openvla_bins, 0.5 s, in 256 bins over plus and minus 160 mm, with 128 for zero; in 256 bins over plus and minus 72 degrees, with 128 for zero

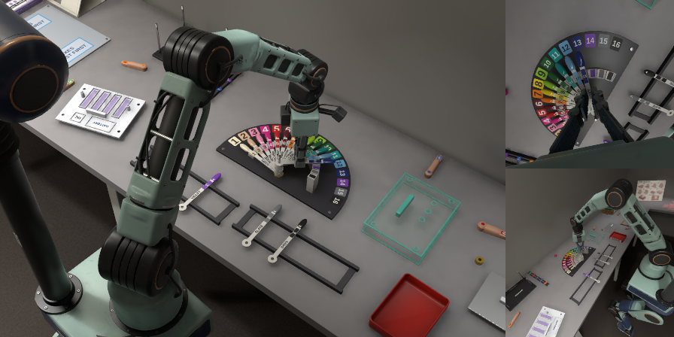R 114 -26 1562, 0 65 76, 4 76 -65, 9. Base. Camera 1238, 0 -65 -76

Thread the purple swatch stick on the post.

128 128 127 128 128 128 43 128 128 128
